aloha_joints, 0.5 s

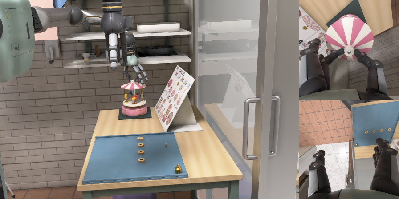R joints 138 30 -120 112 -72 37 77, 474 -152 443, 0 0 -100, 0 100 0, 126, tips 0 -75 145, 23 74 147, 0 74 147, -23 74 147. L joints 105 73 -122 66 -71 7 49, 485 671 210, 6 8 -99, -82 57 -1, 22, tips 0 21 144, 23 -78 145, 0 -19 146, -23 -78 145. Torso joints 871. Base. Camera 570 -1144 591, 0 96 -27, 100 -2 -4
[1.836, 1.273, -2.133, 1.156, -1.241, 0.119, 0.864, 0.17, 0.000, 0.021, 0.144, 0.023, -0.078, 0.145, 0.000, -0.019, 0.146, -0.023, -0.078, 0.145, 2.416, 0.525, -2.088, 1.961, -1.256, 0.639, 1.347, 1.00, 0.000, -0.075, 0.145, 0.023, 0.074, 0.147, 0.000, 0.074, 0.147, -0.023, 0.074, 0.147, 0.871, 0.000, 0.000, 0.000]

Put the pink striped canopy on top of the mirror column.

[1.824, 1.271, -2.133, 1.151, -1.229, 0.122, 0.864, 0.05, 0.000, 0.011, 0.141, 0.023, -0.077, 0.145, 0.000, -0.004, 0.141, -0.023, -0.079, 0.145, 2.415, 0.524, -2.088, 1.960, -1.256, 0.639, 1.347, 1.00, 0.000, -0.075, 0.145, 0.023, 0.074, 0.147, 0.000, 0.074, 0.147, -0.023, 0.074, 0.147, 0.871, 0.000, 0.000, 0.000]
